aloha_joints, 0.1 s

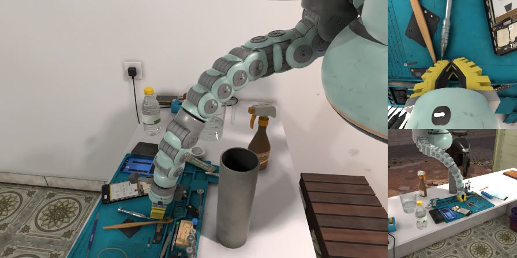R joints -67 26 -14 -10 -24 -9 -135, 280 448 24, 9 23 -97, 93 -38 0, 0. Torso joints 708. Camera -263 555 673, 77 -32 -55, -39 -92 -1
[-1.165, 0.452, -0.238, -0.174, -0.425, -0.166, -2.349, 0.00, 0.708]

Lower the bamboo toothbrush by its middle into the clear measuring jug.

[-1.177, 0.441, -0.242, -0.154, -0.430, -0.182, -2.345, 0.01, 0.708]
